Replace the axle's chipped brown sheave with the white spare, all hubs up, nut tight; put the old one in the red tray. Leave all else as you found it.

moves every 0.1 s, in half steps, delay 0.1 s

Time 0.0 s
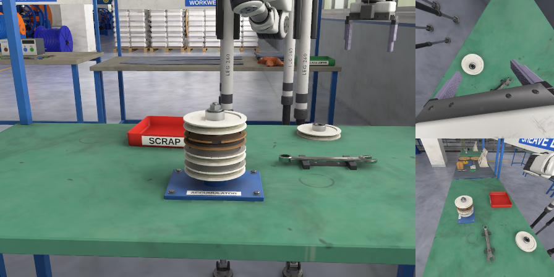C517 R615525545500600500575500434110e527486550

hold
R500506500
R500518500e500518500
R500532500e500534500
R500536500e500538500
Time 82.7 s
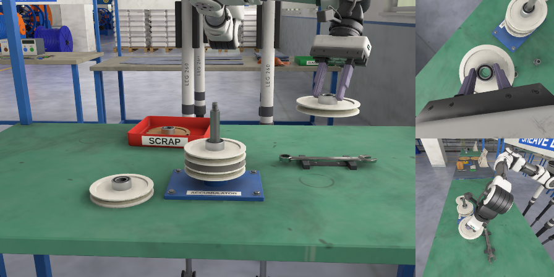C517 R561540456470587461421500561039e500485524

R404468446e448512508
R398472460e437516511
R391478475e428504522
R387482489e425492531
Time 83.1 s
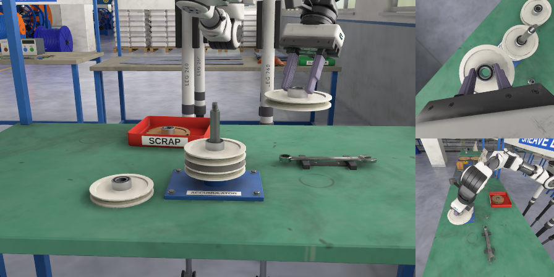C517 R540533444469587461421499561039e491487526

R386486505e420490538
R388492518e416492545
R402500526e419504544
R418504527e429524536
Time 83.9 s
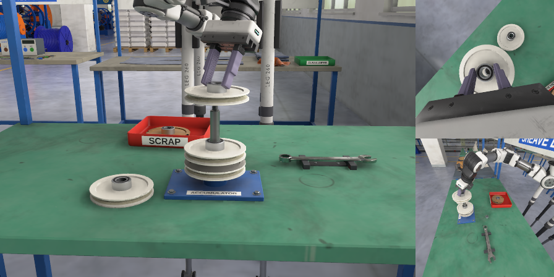C517 R503532449469586460421499561039e462489540

hold
hold
R500498500
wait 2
R500500500
R502504501
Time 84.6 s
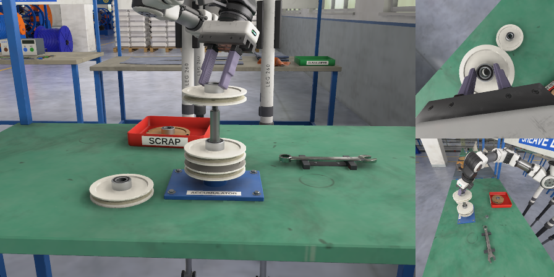C517 R503532449469586461421499561039e462489540

R502510501
R502516501
R502522501
R500528500
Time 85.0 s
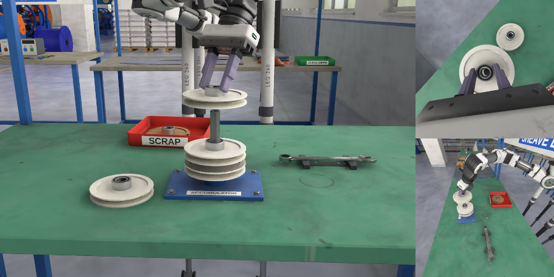C517 R503535449469586461421499561039e461490540

R500530500
R500532500
R502536501
R502540501
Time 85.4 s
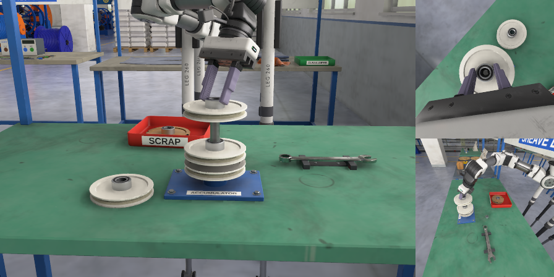C517 R503541449469586460421499561039e461493539

R501542503e496514500
R502540501e499512497
R502534501
R502526501
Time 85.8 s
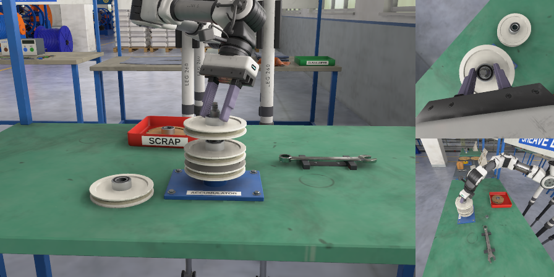C517 R503550449468586460421499561039e460497539

R502516501
R500510500500500500526
hold
hold
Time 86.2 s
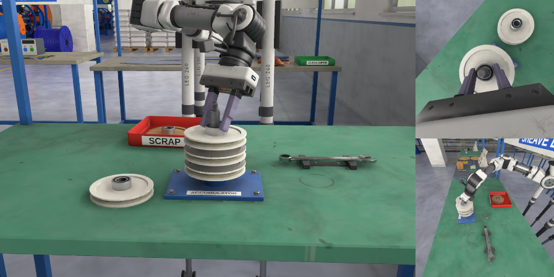C517 R503554449469586460421499561039e460499538

hold
hold
R499500502
hold
hold
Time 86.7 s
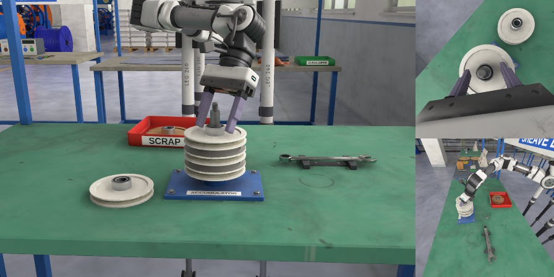C517 R503555449469586460421499561065e460499538

hold
R500492500
R500482500
R498466499
R492452498
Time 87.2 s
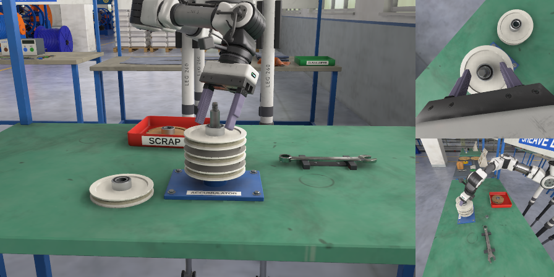C517 R503552449469586461421499561065e460499539

R475442494
R457444490497498501500e486474519
R433456482497496501500e476478528
R415476481496496502500e469492531
